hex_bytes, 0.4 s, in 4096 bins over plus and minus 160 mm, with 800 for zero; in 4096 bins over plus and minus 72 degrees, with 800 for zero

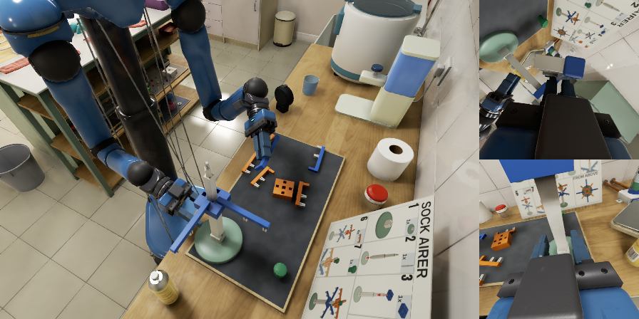R -106 679 367, 84 26 -47, -49 0 -87, 45. L 66 566 497, 8 32 -95, 57 -79 -22, 13. Base. Camera 1832, 0 76 65, 100 0 0

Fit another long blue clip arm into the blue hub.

80080080080080080085E2D98C49A76EC7C0A06FFF800800800
